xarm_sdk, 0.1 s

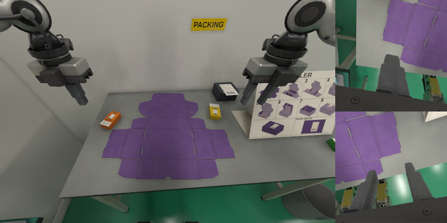R 408 -261 267, -1 0 -100, 0 -100 0, 42. L 405 260 268, -1 0 -100, 0 -100 0, 0. Base. Head 0 45. Camera 122 0 504, 71 0 -71, 0 -100 0
right.set_servo_cartesian([407.8, -260.6, 267.4, 179.9, 0.3, 0.2])
right.set_gripper_position(328)
left.set_servo_cartesian([405.1, 259.5, 268.3, -179.9, 0.3, -0.1])
left.set_gripper_position(0)
base.move(0.0, 0.0, 0.0)
head.move(0.1, 45.0)

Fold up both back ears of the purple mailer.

right.set_servo_cartesian([438.7, -247.5, 223.4, 179.9, -0.2, 0.2])
right.set_gripper_position(158)
left.set_servo_cartesian([438.0, 245.6, 224.3, -180.1, -0.1, -0.1])
left.set_gripper_position(3)
base.move(-0.1, 0.0, 0.0)
